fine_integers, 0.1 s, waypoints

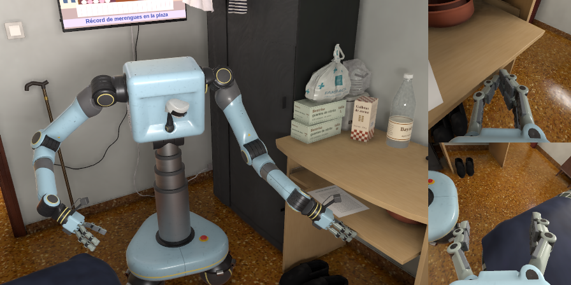R 358 -330 -29, 35 72 -59, 93 -25 25, 104. L 649 541 -17, 45 71 -54, 85 -53 0, 0. Camera 1650 -243 876, -88 25 -40, 28 96 -3
35832,-33028,-2893,-19044,-16656,-11788,10400,64918,54078,-1740,-21066,-11719,-11581,0

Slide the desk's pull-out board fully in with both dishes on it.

35767,-33029,-2933,-19044,-16661,-11788,10400,64563,55641,-1793,-20960,-11735,-11609,0
